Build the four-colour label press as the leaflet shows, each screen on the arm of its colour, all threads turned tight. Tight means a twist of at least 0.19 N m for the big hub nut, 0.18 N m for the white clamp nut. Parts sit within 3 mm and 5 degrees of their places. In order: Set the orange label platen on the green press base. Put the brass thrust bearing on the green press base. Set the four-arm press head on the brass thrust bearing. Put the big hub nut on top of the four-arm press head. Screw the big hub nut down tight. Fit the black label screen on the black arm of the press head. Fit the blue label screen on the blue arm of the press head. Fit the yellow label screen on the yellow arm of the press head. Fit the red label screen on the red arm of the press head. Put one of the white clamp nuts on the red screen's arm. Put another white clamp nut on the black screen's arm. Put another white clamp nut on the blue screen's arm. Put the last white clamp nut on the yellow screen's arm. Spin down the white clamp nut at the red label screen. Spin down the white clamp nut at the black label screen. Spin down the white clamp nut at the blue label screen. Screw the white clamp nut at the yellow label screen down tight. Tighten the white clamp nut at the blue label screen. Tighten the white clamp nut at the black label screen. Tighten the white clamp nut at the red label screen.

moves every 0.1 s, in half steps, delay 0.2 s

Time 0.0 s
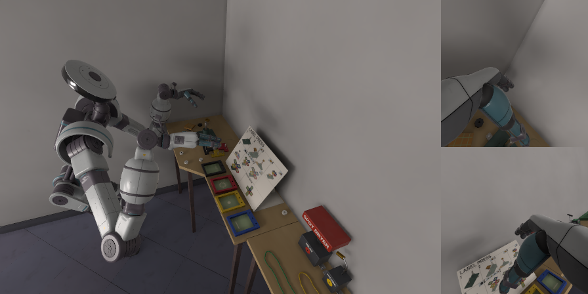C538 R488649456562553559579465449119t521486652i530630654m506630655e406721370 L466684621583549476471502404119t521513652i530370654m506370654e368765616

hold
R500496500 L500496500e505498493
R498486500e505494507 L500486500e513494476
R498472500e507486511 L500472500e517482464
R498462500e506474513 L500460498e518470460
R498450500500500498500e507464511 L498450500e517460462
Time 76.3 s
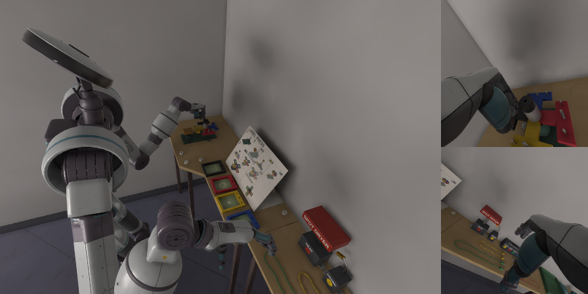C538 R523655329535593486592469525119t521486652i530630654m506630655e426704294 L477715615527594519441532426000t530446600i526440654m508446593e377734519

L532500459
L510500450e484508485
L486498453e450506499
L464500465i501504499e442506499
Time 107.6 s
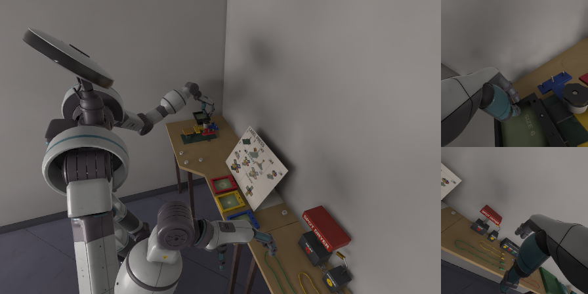C538 R524655329535593486592469525119t521486652i530630654m506630655e426704294 L481723643500600498406500466006t521455653i533429655m510428654e376703565

hold
L500502500
hold
hold
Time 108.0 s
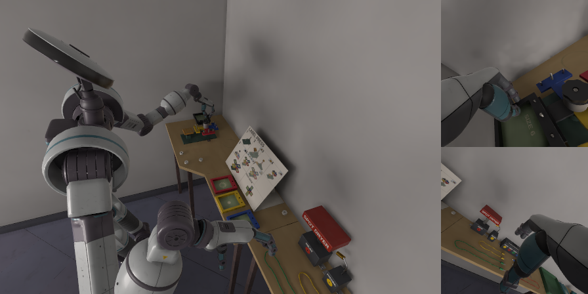C538 R524655329535593486592469525119t521486652i530630654m506630655e426704294 L481725643500600498406500466006t521455653i533429655m510428654e376703565

hold
L500502500t502484495i499508497m499507497
Lt500499500i500501500m500501500
Lt500501500i500499500m500499500
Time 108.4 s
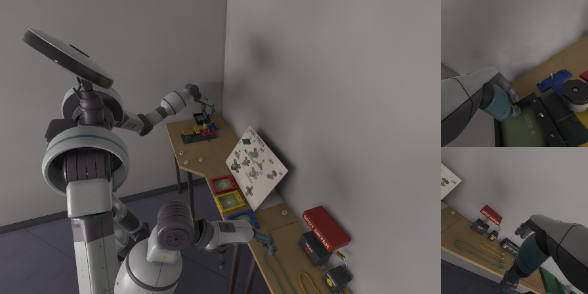C538 R524655329535593486592469525119t521486652i530630654m506630655e426704294 L481725643500600498406500466007t521455654i534429655m510428654e376703565

hold
Lt500500499i500499499m500499499
Li500499500
Lt500504500i499495500m500495500
Lt500509500i500492500m500492500
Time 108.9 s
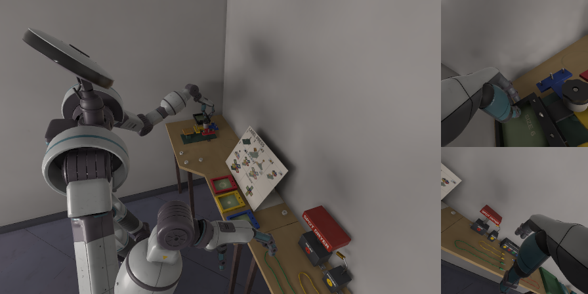C538 R524655329535593486592469525119t521486652i530630654m506630655e426704294 L481726643500600498406500466011t521458653i534427655m510426654e376703565

Lt500507500i500494500
Lt500503500m499498501
hold
Lm499501500
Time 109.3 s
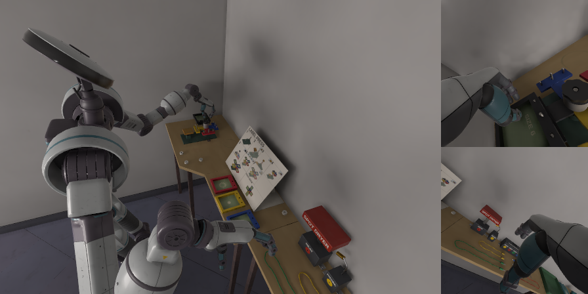C538 R524655329535593486592469525119t521486652i530630654m506630655e426704294 L481725643500600498406500466025t521465654i533420655m509419655e376703565

L500492500
L500482500
L500464500
L500446500
L500448500
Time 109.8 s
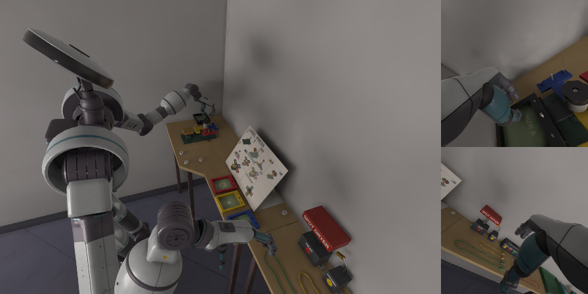C538 R524655329535593486592469525119t521486652i530630654m506630655e426704294 L481723643500600498406500466025t521465654i533420655m509420654e376702566

L500472500
hold
hold
hold
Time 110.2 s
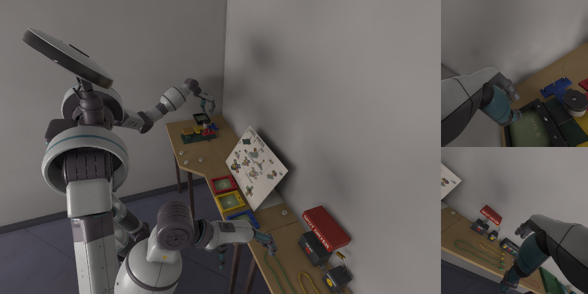C538 R524655329535593486592469525119t521486652i530630654m506630655e426704294 L481715642500600498406500466025t521465654i533420655m509420654e376700568

hold
hold
L518488486501504499500t500501500i500499500m500498500
L539478468501508496500
L552474439502514491500
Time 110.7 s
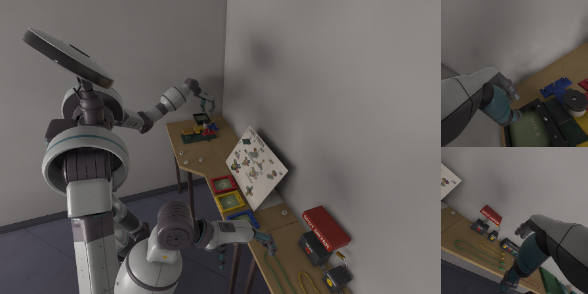C538 R523655329535593486592469525119t521486652i530630654m506630655e426704294 L482715642500600499406500467025t521465654i533419655m509419654e377700568

L552480415502518489500
L548486398503520487500
L543486394503520487500e505538461
L540490391505520488500e503540457
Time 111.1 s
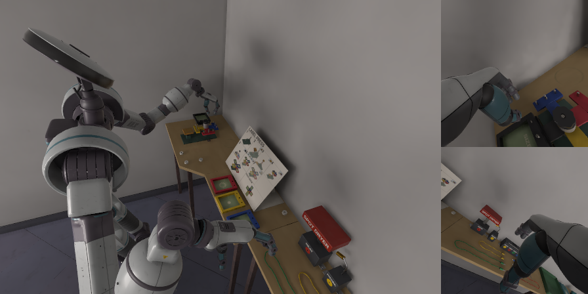C538 R524655329535593486592469525119t521486652i530630654m506630655e426704294 L492711629506600500403506476027t521466654i533419655m509418654e379704564

L539492390506520487500
L536494390506520487500
L535496389505520488500
L535496389506520490500
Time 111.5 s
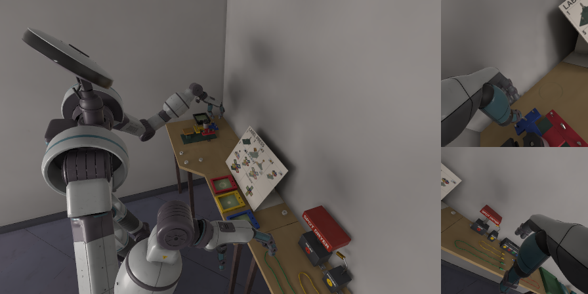C538 R524655329535593486592469525119t521486652i530630654m506630655e426704294 L501708607515599504402516491027t521466654i533419655m509418654e379712556

L533498388506520490500e506532460
L532498389506520490500e508530458
L532500389508520491500e508526461
L532498389508518491500e511520467
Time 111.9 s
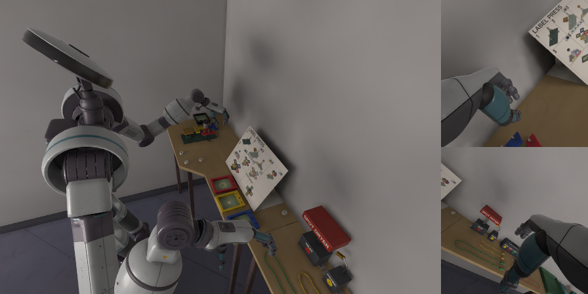C538 R524655329535593486592469525119t521486652i530630654m506630655e426704294 L509708581524597507403524508027t521466654i533419655m509418654e380718548

L530500388508518494500e514520467
L530502388507520495500e517518469
L532500386507520495500e521514470
L529502386507520498500e524512470
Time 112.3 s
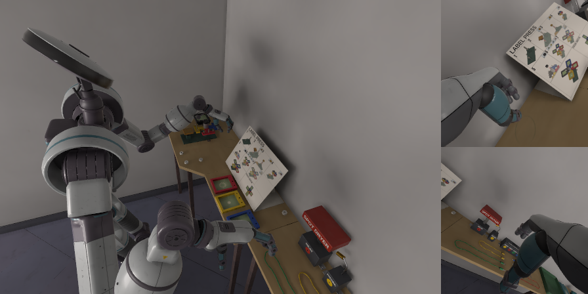C538 R524655329535593486592469525119t521486652i530630654m506630655e426704294 L515707561529595510406527520027t521466654i533419655m509418654e383722541

L529500386507518498500e529510470
L529500386506518500500e534508471
L529506386506520500500e535508470
L527504388506520502500e539506471
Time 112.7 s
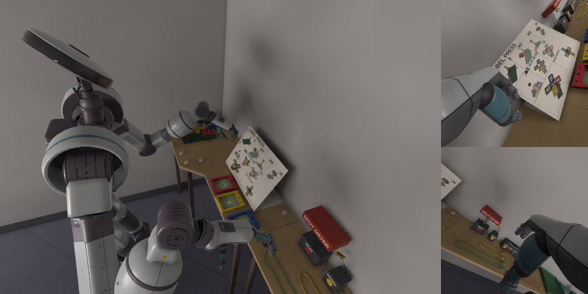C538 R524655329535593486592469525119t521486652i530630654m506630655e426704294 L523708535532594511410527535027t521466654i533419655m509418654e389724535

L527504388506520502500e544504469
L527502388503518503500e545502468
L526506387503520503500e548500465
L526504387503520505500e549498463
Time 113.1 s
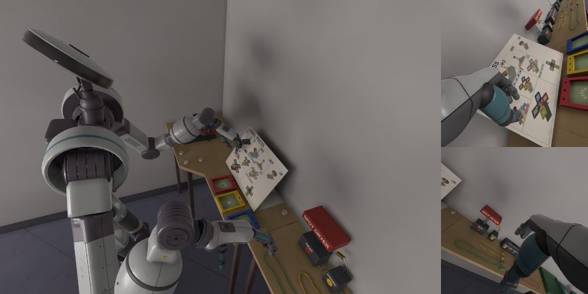C538 R524655329535593486592469525119t521486652i530630654m506630655e426704294 L528708515532594511415524547027t521466654i533419655m509418654e397725529

L526508387503520505500
L526506387500520506500
L523510387500520506500e550486480
L523508387500520506500e552478496
